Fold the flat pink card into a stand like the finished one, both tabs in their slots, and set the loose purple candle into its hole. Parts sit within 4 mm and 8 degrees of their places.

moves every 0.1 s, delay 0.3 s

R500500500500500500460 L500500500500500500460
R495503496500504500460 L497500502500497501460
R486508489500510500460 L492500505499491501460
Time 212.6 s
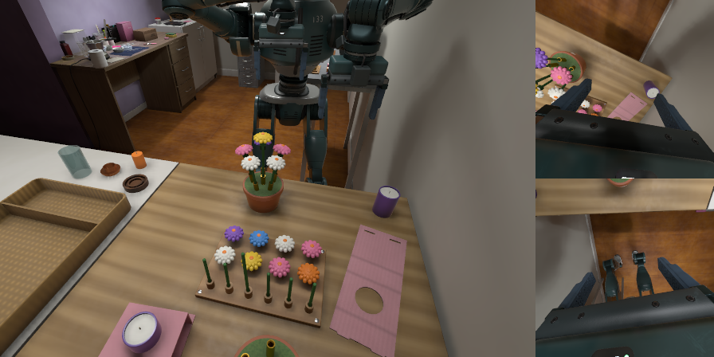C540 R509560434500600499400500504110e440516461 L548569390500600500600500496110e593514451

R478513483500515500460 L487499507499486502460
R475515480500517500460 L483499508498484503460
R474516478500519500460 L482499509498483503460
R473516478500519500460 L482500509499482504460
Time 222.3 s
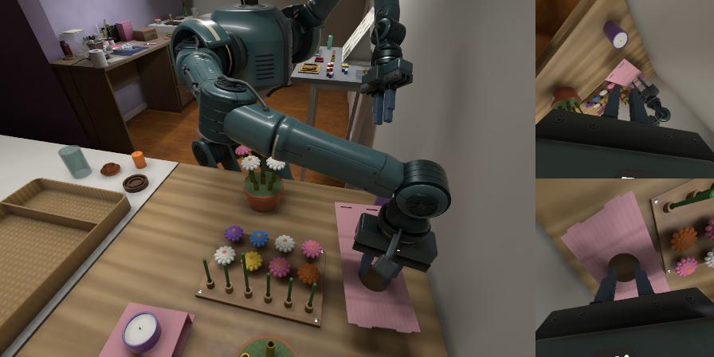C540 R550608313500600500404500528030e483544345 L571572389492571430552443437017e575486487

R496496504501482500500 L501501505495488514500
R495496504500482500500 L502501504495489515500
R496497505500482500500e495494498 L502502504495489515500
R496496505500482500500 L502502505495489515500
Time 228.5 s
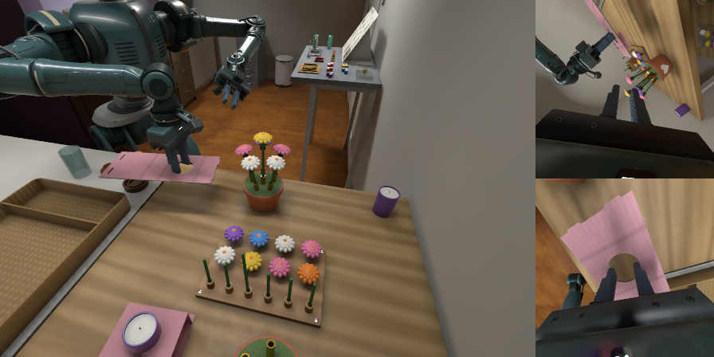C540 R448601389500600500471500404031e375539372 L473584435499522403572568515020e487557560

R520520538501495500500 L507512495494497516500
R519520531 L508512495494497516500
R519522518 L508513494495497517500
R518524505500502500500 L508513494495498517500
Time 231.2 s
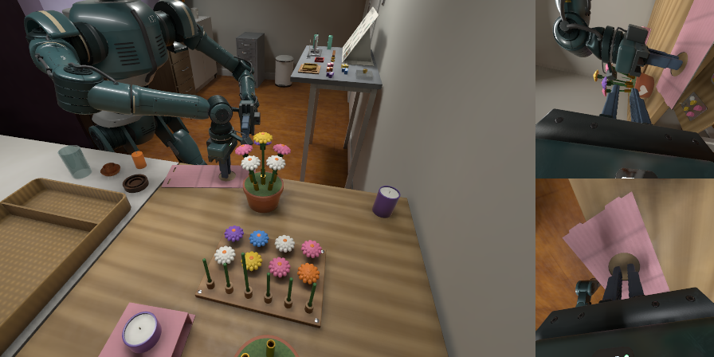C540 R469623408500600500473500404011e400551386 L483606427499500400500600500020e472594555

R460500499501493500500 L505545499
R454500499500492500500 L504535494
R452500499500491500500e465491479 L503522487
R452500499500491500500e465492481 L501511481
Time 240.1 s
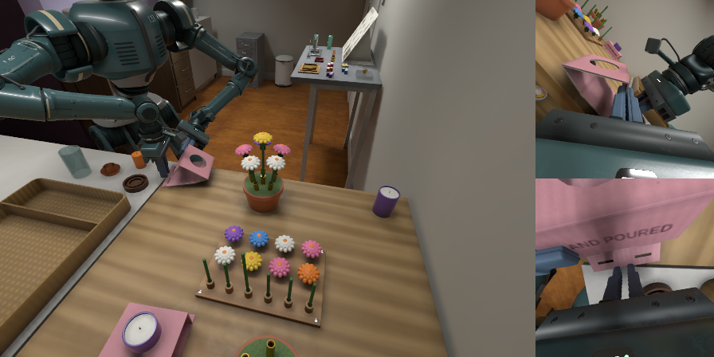C540 R420627409501600500503500400011e361548369 L434616418499501400415448500002e478584525

L496510498500500481500e498499490
L497510498500500480500
L497509499500500480500
L497510499500500481500
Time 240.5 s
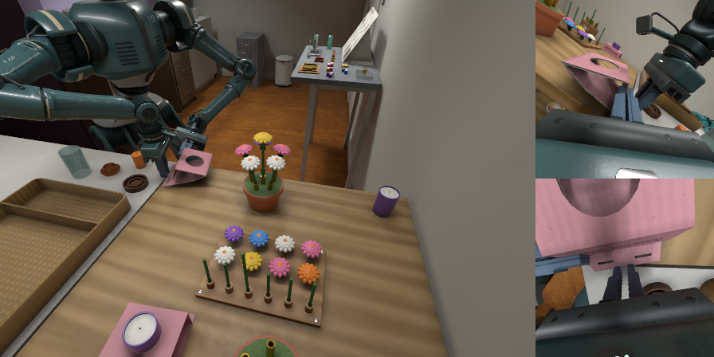C540 R420627409500600500503500400011e361548369 L432620418499501400403474500002e477584522

L497511498500500482500
L496510498500501489500
L494507498500501496500
L491506498
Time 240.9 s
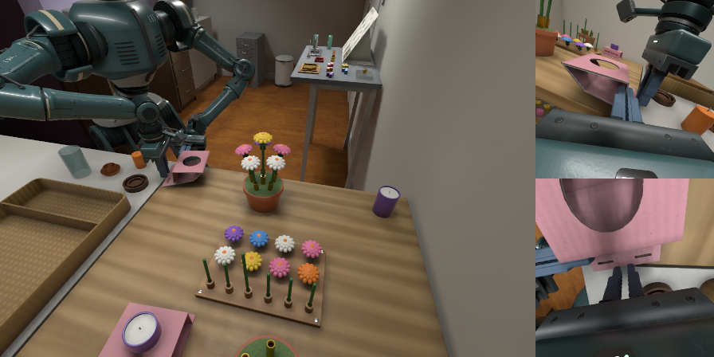C540 R420627409500600499503499400011e362548369 L432623418500501400400499500002e476584519

L488506498
L490506498
L492506498500501501500
L493507499
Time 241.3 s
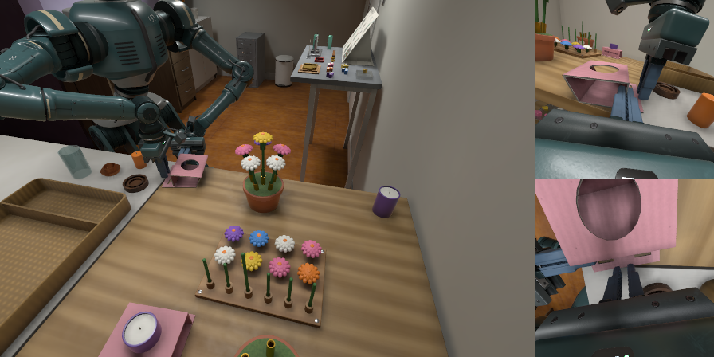C540 R420627409500600499503499400011e362548369 L430625418500500400400503500002e475585518

hold
hold
hold
hold
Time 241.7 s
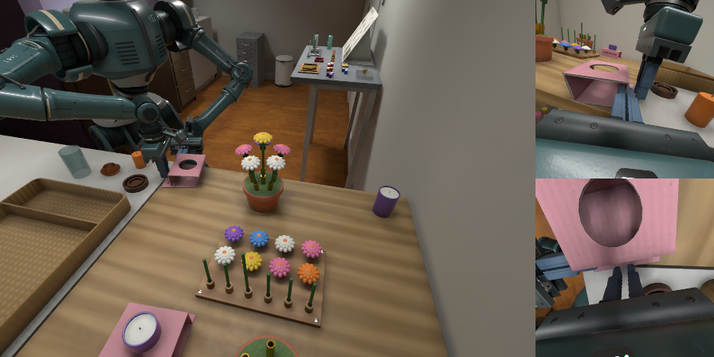C540 R420627409500600499503499400011e362548369 L429625418500499400400503500002e474586518

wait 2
L491507498
L488507498
L487507498
L488507499e496503493
L488507499
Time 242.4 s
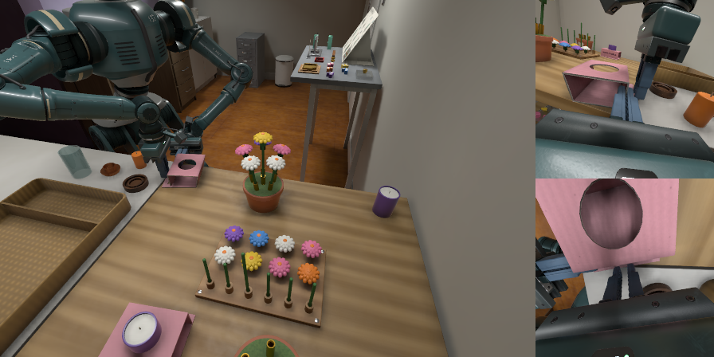C540 R420627409500600499503499400011e362548369 L427625418500498400400503500002e474587518

L490508499
L495509499
L500507499
L501508499
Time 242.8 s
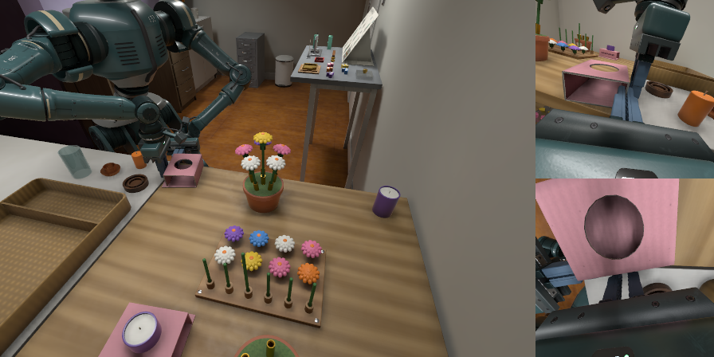C540 R420627409500600499503499400011e361548369 L425625418500498400400503500002e473588516

hold
L501508499
hold
hold
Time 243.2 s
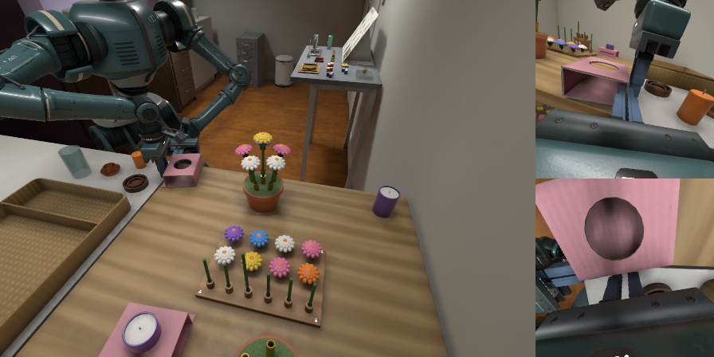C540 R420627409501600499503499400011e361548369 L425625418500498400400502500002e473588516

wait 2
R500501500 L501505499
R499495500 L501503499502501500512
R498482500
R497468500 L501501500502500500500
R499457501500501500500
R505456501500502500540e499479501 L500499503
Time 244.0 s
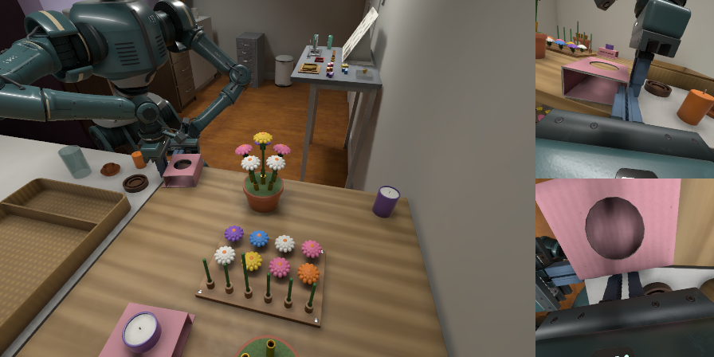C540 R420624409500600500503500400011e360547368 L425626418499499400400502501013e473588516

R521467506500507500540e518483504 L500499516
R538481511500513500540e536488508 L499497531
R546491513500516501540 L499490541
R548494513500517500540 L499483544500500500526
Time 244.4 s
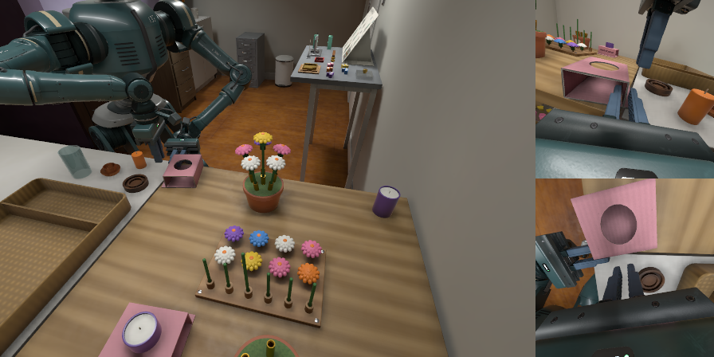C540 R421608409501600500500500400016e361539369 L425625419499500400400502501014e474587518

R548495514500517500534 L499482540e509494539
R548496514500517500500 L499485532e504498535
R548496513500517499500 L499491519499500500500
R548496513500517499500
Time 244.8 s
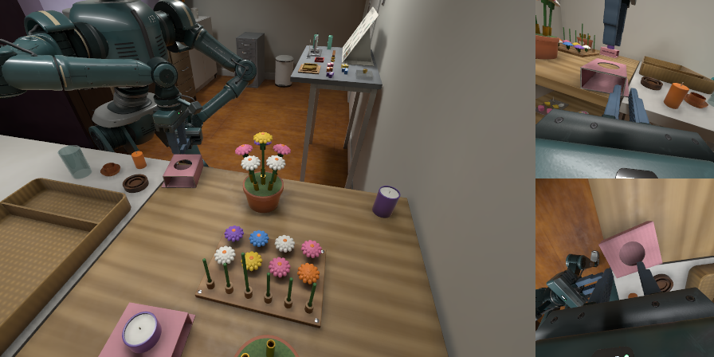C540 R443603414500600500474500403056e381537375 L426619438499501400400502501029e479584533

R548495513500517499500
R548495513500516500500
R548496513500516500500
R547496513500516499500
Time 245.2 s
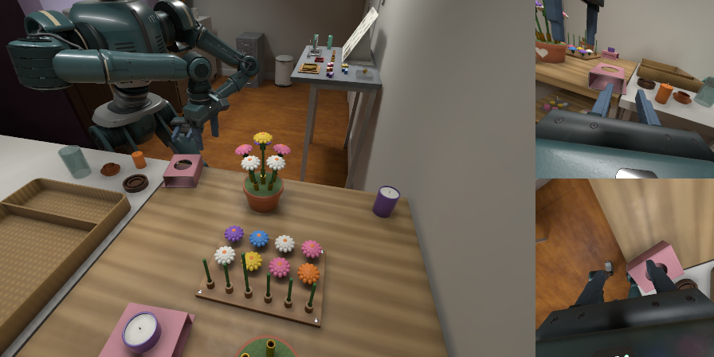C540 R461601419500600500454500411072e398538385 L425617443499500400400502501040e480584538

R540496511499515499500
R532497509499512499500
R519498505
R507500501500502499500
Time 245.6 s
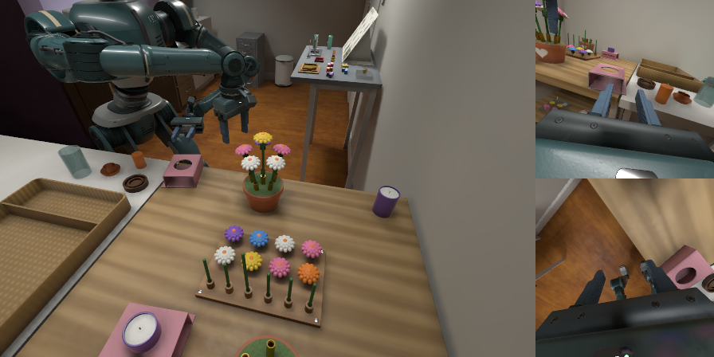C540 R481599424500600501434500425072e412539399 L426617442499500400400502501040e480584538

hold
hold
hold
hold
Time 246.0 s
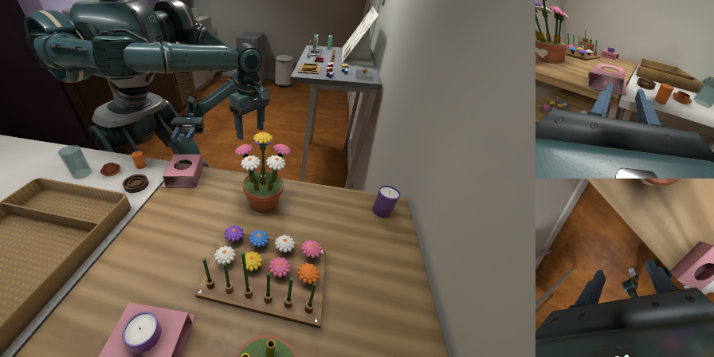C540 R488598425500600500428500431072e416540404 L425617442499500400400502501040e480584538

R500500499
R501500499
hold
hold
hold
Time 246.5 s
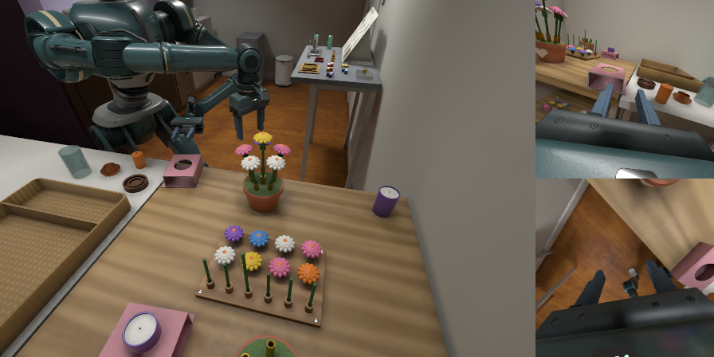C540 R488598425501600500428500431072e416540404 L425617442499500400400502501040e480584538

B503501500
B509503499
B518507497
B527511496
B535514495
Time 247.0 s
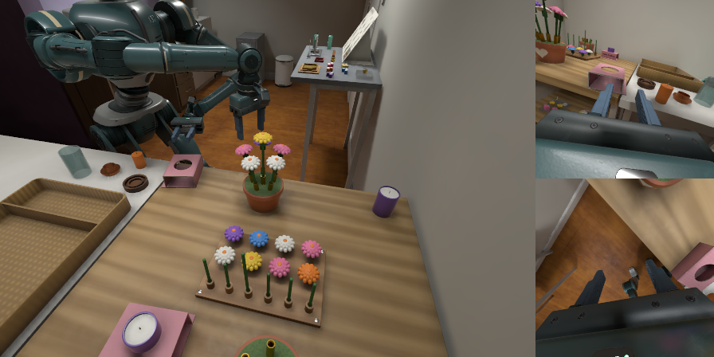C540 R488598425501600500428500431072e417540404 L426617442499500400400502501040e481584537

B543517494
B550519492
B557521491
B561523491
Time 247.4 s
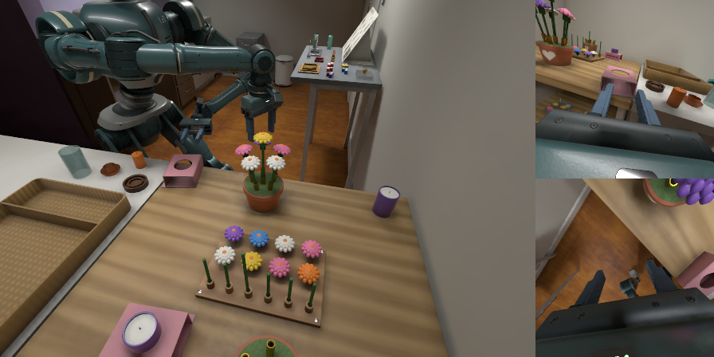C540 R501598421501600500427500432072e430540400 L438617439498500400400502502040e497584533

B564524491
B566525491
B565525491
B564525490
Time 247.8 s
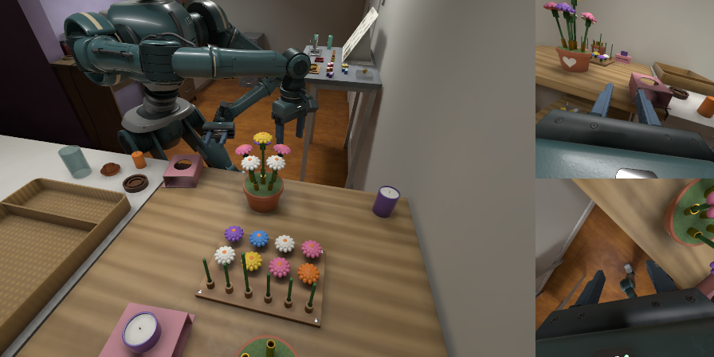C540 R524598412501600500425500434072e454540393 L462617432495500400400502505040e524584523

B561523491
L500500500 B557522492
B553520492
B546518493
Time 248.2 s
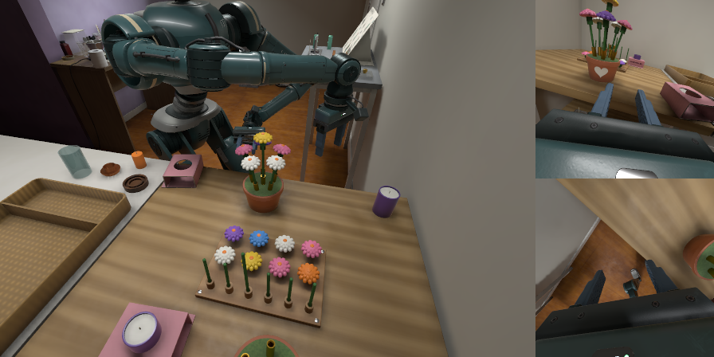C540 R551599401501600500423500436072e480540384 L489617423492500400400502508040e553584513

B539515494
B530512496
B521508497
R499499500500500500500 B513505498
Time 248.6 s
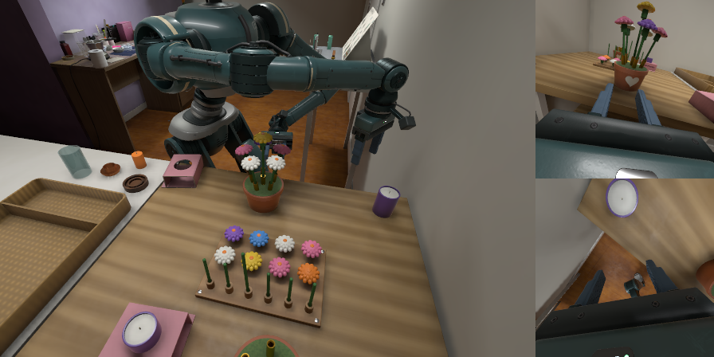C540 R573599391500600500422500438072e499540377 L512617414490500400401502510040e575584504

hold
hold
hold
hold
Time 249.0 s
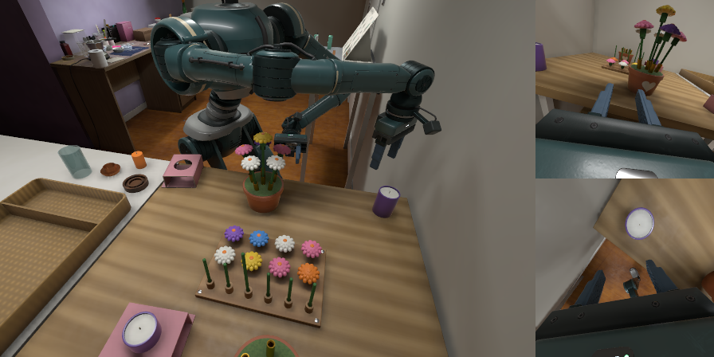C540 R579599388500600500421500438072e505540375 L519617412489500401401502511040e582584502

hold
hold
hold
R502502490500501500500
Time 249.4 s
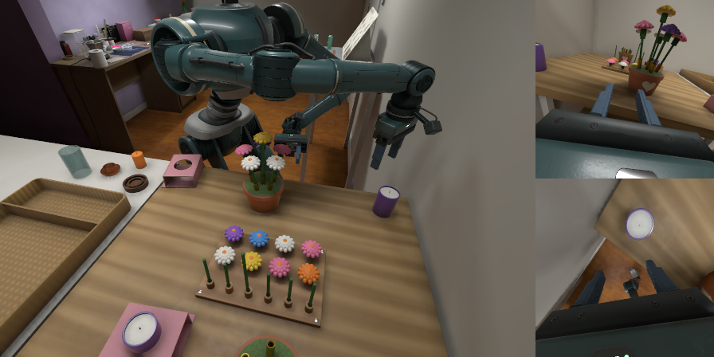C540 R579599389500600500422500438072e505540375 L518617412490500401401502510040e581584502

R504504478
R505506470500502500500
R505506468500502500500
R504505472500502500500
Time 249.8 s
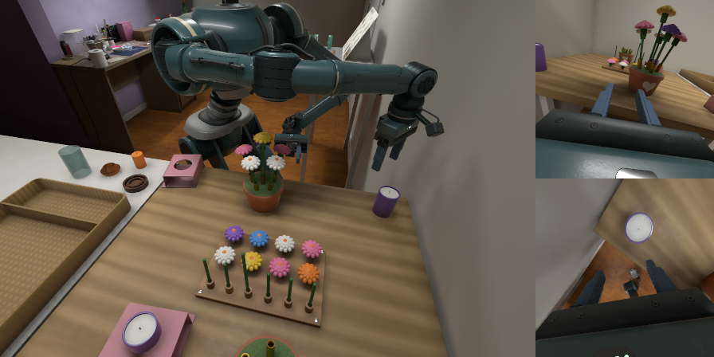C540 R579599384500600500421500439072e505540375 L518617412489500401401502511040e581584502

R503504479
R502502488
R501501495
R501500498
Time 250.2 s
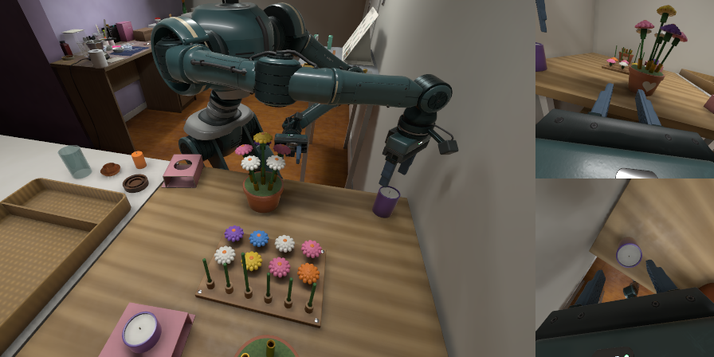C540 R581601372500600500419501441072e506543376 L518617412489500401401502511040e581584502

hold
hold
hold
hold
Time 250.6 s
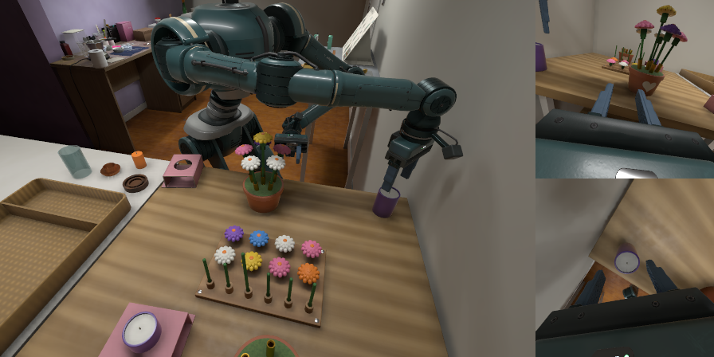C540 R581601371500600500419501441072e506543377 L518617412489500401401502511040e581584502

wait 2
R499500501
hold
R499500500500501500500
R500500500
hold
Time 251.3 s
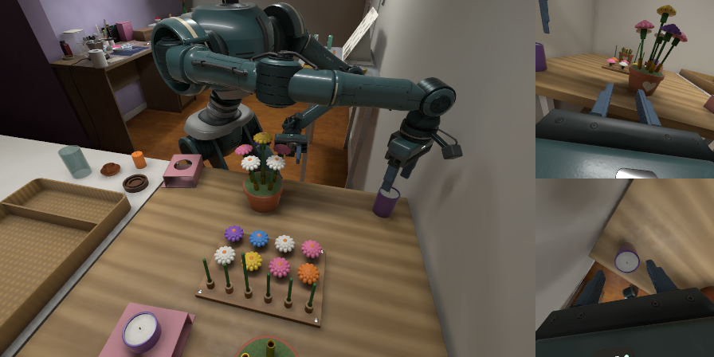C540 R581601371500600500419500441072e506543376 L518617412489500401401502511040e581584502

R500501501
R498509500
R496518500
R496521500
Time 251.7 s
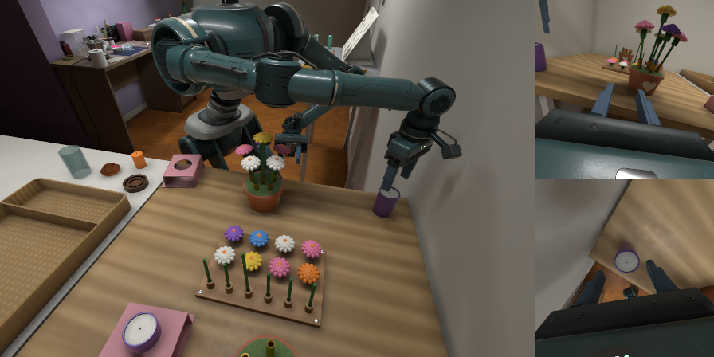C540 R581602371500600500419501441072e506543376 L518617412489500401401502511040e581584502

R498520500
R500518500
R500517500
R500510500
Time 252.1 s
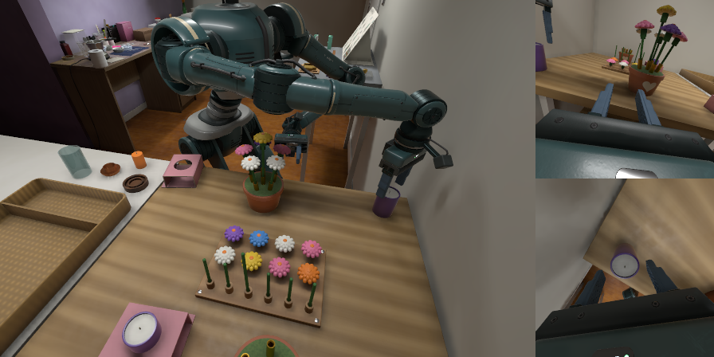C540 R579609371501600500419501442072e505547375 L518617412489500401401502511040e581584502

hold
R500500500
R500500500500500500468
hold
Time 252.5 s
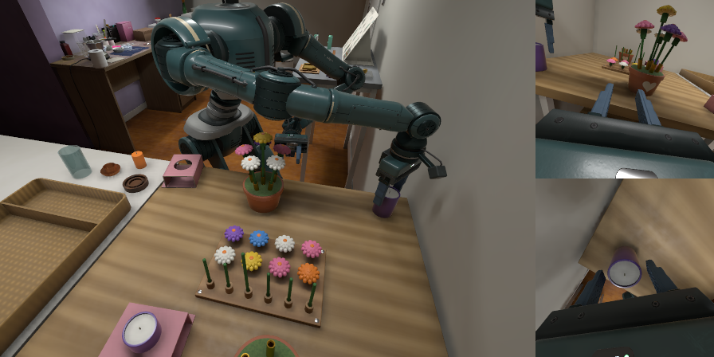C540 R580614371500600500419500441072e505550375 L518617412489500401401502511040e581584502

hold
hold
hold
hold
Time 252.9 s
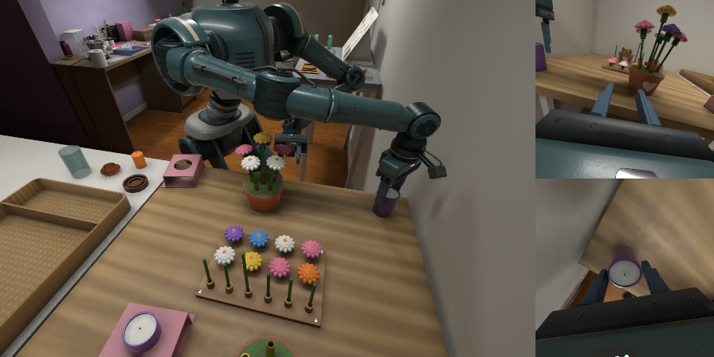C540 R579614371500600500419500442051e505550375 L518617412489500401401502511040e581584502

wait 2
R500488500
R500475500
R500461500
R498457503500501500500
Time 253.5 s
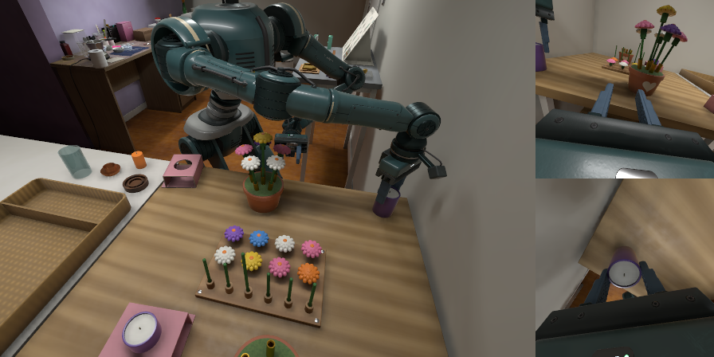C540 R580611371500600500419500441051e505549375 L518617412489500401401502511040e581584502

R489467517500506500500
R478481532500511500500
R471493540500514500500
R470497542500515500500
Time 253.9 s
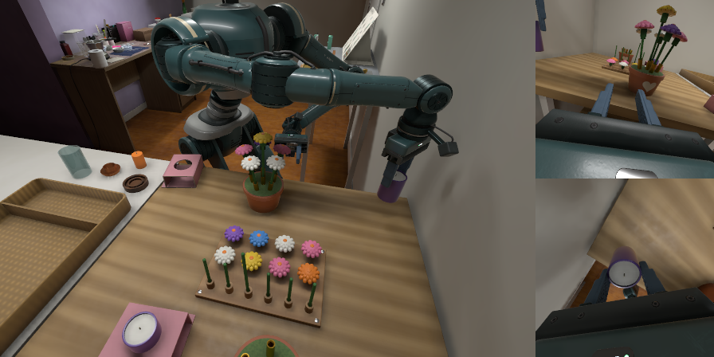C540 R578597374501600500417501444051e502540372 L518617412489500401401502511040e581584502

R469499543501516501500e489491490
R470499542501515501500e492490494
R473500537500513500500e495491497
R479500530500511500500
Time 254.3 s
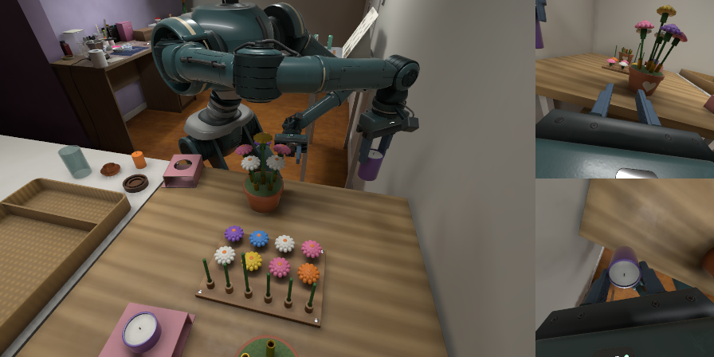C540 R564596394500600500406500466051e496536366 L518617412489500401401502511040e581584502

R488499517
R496499506501502500500
hold
R500500500
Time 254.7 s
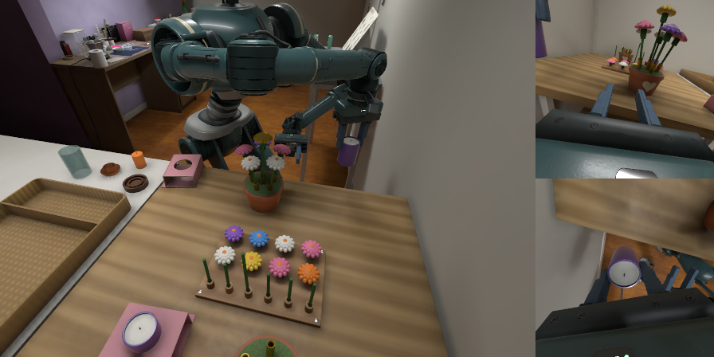C540 R557596405500600500403500478051e494533365 L518617412489500401401502511040e581584502

B499500500
B494498498
B485494495
B473489491
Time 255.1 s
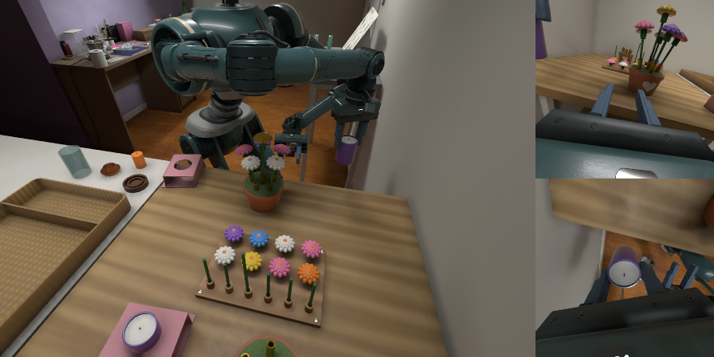C540 R557596405500600500402501478051e494533365 L518617412489500401401502511040e581584502

B462485487
B453482484
B446479482
B442478480
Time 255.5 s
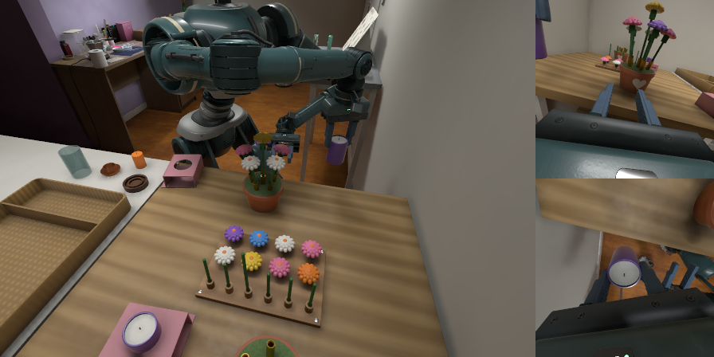C540 R545596406500600500402500480051e481533368 L506617414487500401401502513040e572584502

B439477479
B438477479
B440477480
B444478481
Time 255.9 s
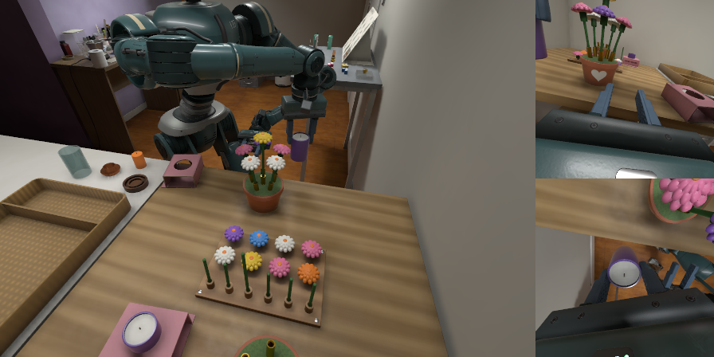C540 R516596410501600500401501486051e450533375 L478617420481500402402502519040e548584505

B450481483
B457484485
B467487489
B477491492
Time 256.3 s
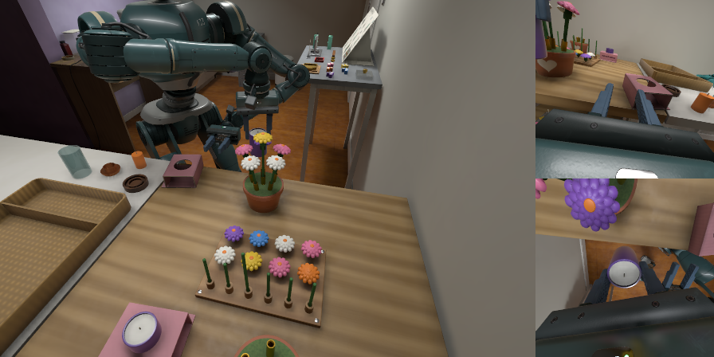C540 R487596415501600500400501492051e419533385 L450617428476500403403502524040e525584508

B488495496
hold
hold
hold
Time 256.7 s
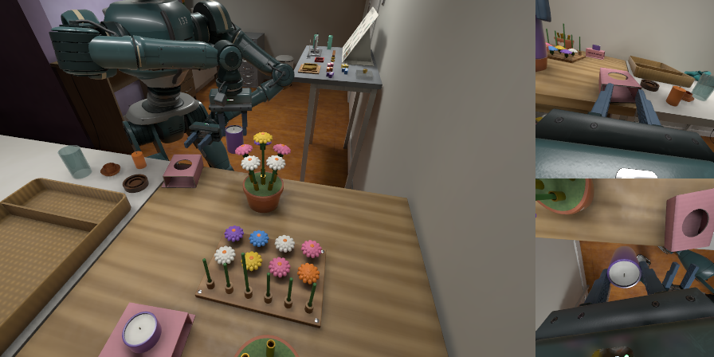C540 R475596419501600500400501494051e406533390 L437617432473500404404502527040e515584510

hold
hold
hold
R486500496500504500500
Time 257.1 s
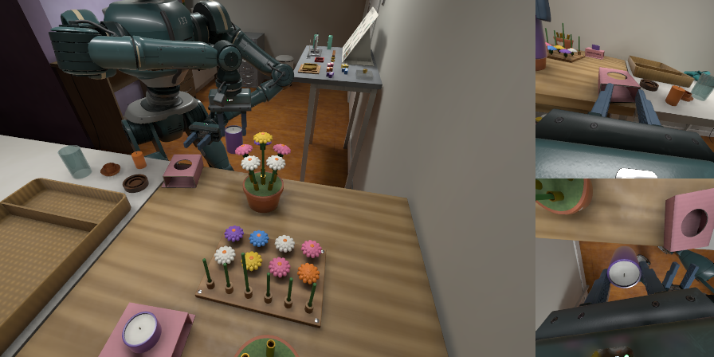C540 R475596419501600500400501494051e406533389 L438617432473500404404502527040e515584510

R472500492500508500500
R462500488500512500500
R458501487500513500500
R458502488500512501500
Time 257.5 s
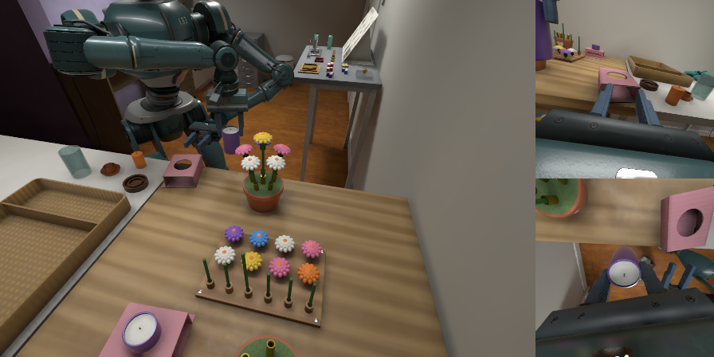C540 R469596417501600500400501500051e401533387 L438617432473500404404502527040e515584510

R463502489500511501500
R470502491500510501500
R474503492500508500500
R477503493500507500500
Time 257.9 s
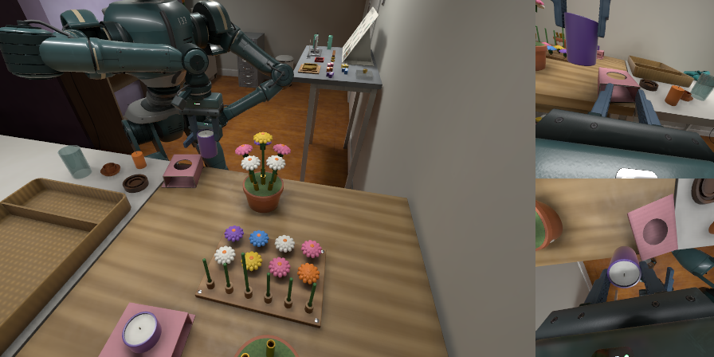C540 R452597413501600500402501518051e385532381 L438617432473500404404502527040e515584510

R477504493500507500500e477499496
R478504494500506501500e479499497
R481503495500506501500e480500497
R488502496
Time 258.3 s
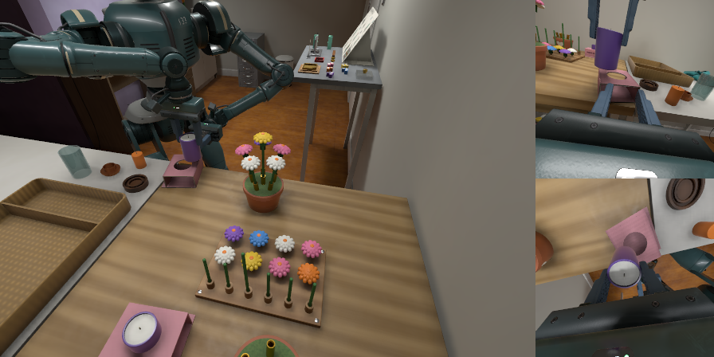C540 R440599410501600500405501530051e374533378 L438617432473500404404502527040e515584510

R495500498500502500500
R498500500
hold
R500499500
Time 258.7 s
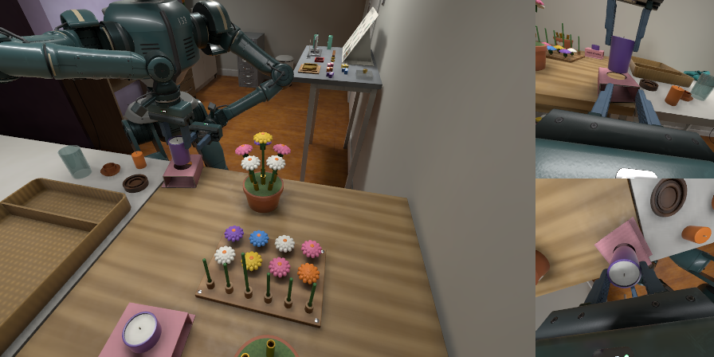C540 R436600409500600500406500535051e369533378 L438617432473500404404502527040e515584510

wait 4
R501500500
hold
hold
R500499500
